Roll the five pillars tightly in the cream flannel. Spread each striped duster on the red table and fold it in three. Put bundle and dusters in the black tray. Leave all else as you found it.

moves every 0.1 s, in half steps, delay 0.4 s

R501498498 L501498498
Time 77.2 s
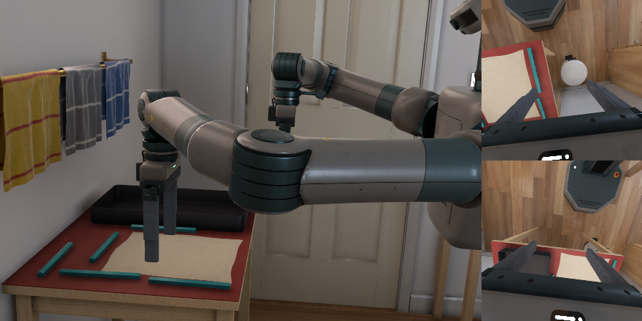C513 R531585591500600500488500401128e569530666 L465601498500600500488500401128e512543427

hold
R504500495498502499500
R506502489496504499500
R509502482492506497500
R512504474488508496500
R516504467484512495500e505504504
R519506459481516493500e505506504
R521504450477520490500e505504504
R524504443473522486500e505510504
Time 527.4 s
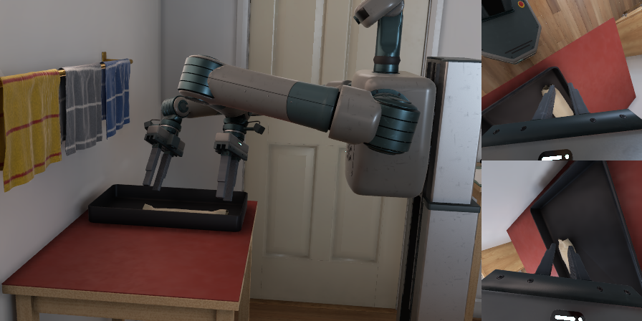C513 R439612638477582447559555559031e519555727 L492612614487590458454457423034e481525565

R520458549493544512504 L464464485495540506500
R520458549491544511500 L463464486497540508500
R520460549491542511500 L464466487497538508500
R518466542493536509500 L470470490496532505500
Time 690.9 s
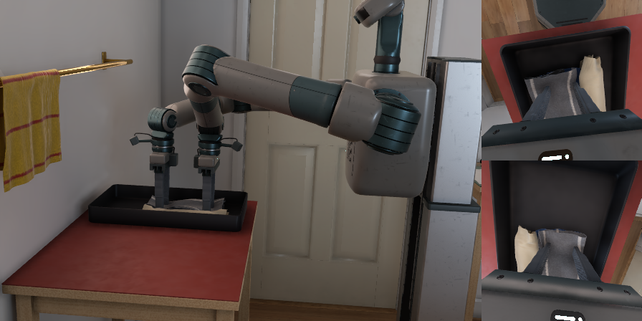C513 R446630646500600497510503599058e504550708 L481630642500600498490498401058e484520570

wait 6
R502502501
R502502504 L503502500
R503502510502500501500 L503502502502500501500
R503502515504500501500 L504502505504500501500
R503502520506500499500 L505502506
R503502520 L504502508503500500500
R503502520
R503502520 L502502507
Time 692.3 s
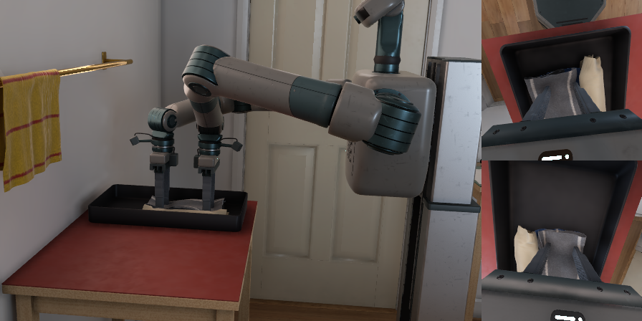C513 R446630646499600497510503599058e504550709 L481630642500600498490498401058e484520570

R502502517
R503502512 L502502504
R503502510 L503502502
hold
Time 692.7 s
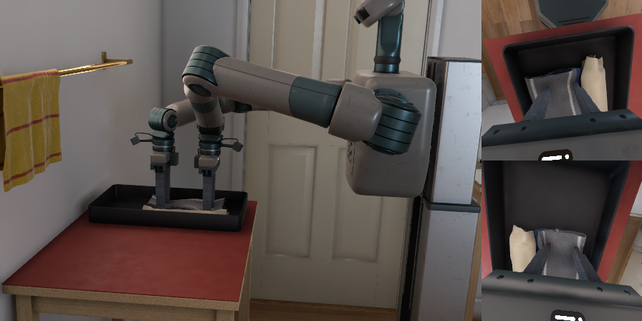C513 R446630649500600499510501600058e505550710 L481631643500600500490500400058e484521570

hold
hold
hold
R501492498 L504490501
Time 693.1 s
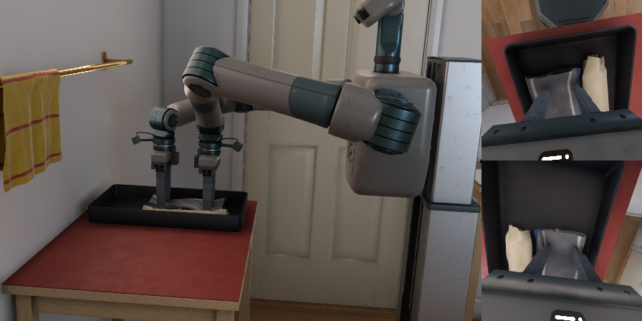C513 R446630651500600499510501599058e506550711 L481631644500600500490500400058e484521570

R502480497 L504478501
R502462494499502502500 L504460501497502500500
R502446491496504502497 L504446498497504500497
R502436491494506501497 L505436494494506501500
R500432490494508501500 L504432488493508499500
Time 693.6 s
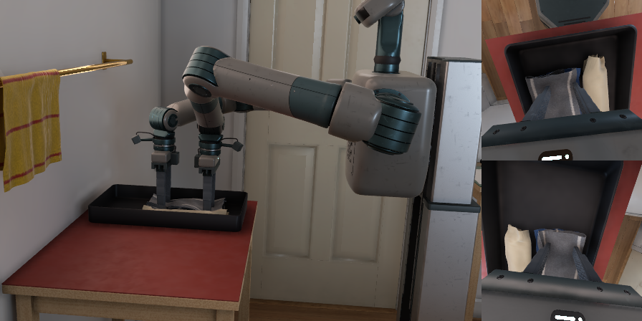C513 R446630652500600499510501599058e506550711 L482630644500600500490500400058e484520570

R500434487492510501500 L502434484492510501500e511462499
R499438484489514501500 L500436477489514501500
R499442479488520503500 L498442463488520503500
R498444476485526503500e505482506 L496444449485526503500
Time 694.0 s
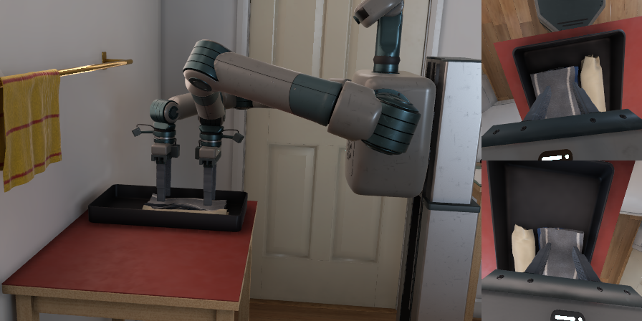C513 R446623651499600497512503599055e507547712 L482623644499600498488498401055e485516570

R499448469484532505500e507484511 L491448433482530504500e501478486
R498450463481536505500e509486512 L488450420481536505500e506460469
R501454460479538507500 L487454412479538507500
R501456460478540508500 L484454407480540510500
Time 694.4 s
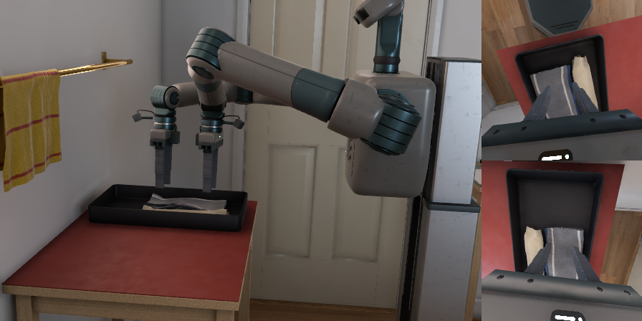C513 R446613649498600492519508598055e508543714 L482613641498600492481492402055e487509569

R503458457479540511500 L483458408479540511500
R503462457479538511500 L479462410479538511500
R503464454480536513500 L476464413477536513500e513460467
R500466454479536514500 L472468415479536514500e514460468
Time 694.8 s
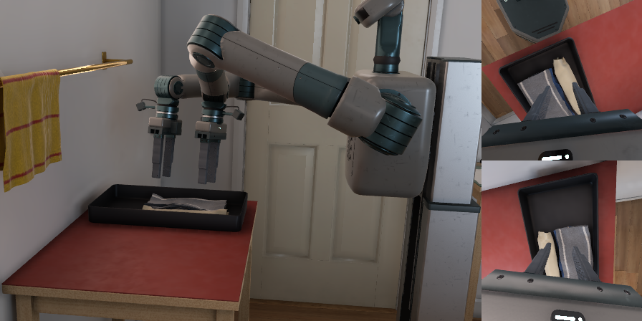C513 R445605643492598483537519591055e509540716 L480605629493598483463482409055e488502563

R498468453479536517500 L468468414478536516500
R497470452478536518500 L463470413478536518500
R493472447478536521500 L459470413478536521500
R490474444480538523500 L455472412479536524500
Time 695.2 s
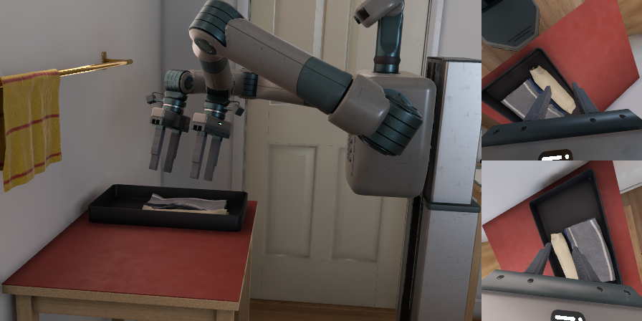C513 R445599637481595474555532577055e512540720 L476598614481595475446469422055e489495556

R490472441480536525500 L450474414479536524500
R488472440480536525500 L448474414480536525500e516470457
R488474440481534528500 L446474416482536527500
R487476439482534529500 L447474418482534529500
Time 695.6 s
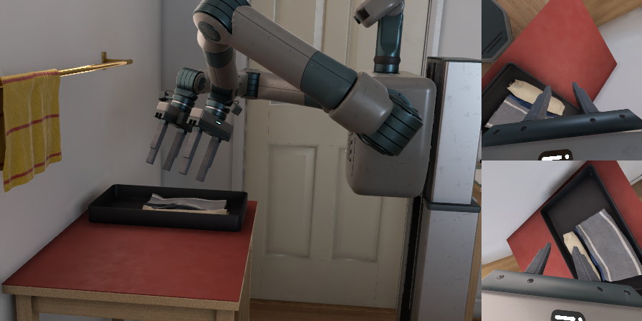C513 R444593628463588469566548558055e513541721 L469593599464588469434452442055e493486547

R485476441484534531500 L448476420484534531500e497504429
R485474438486532532500e462526441 L447476421486532532500e480532408
R484474439487530533500 L449476425488530531500e470556388
R482474438490528533500 L448476427490526533500e469568383
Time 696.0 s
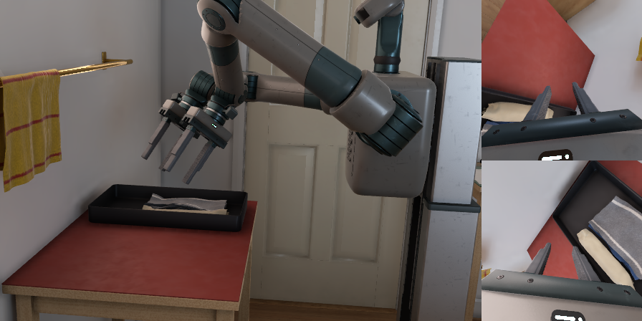C513 R442589619444577469568563538055e510544717 L460589585445578469432437462055e495481539

R481474440489526534500 L450476431490526533500e476578378
R481474440490526535500 L449474432490524535500e481586374
R480476441492526537500 L447474434492524537500e490594369
R478474440492524537500 L446474436493524538500e501598364
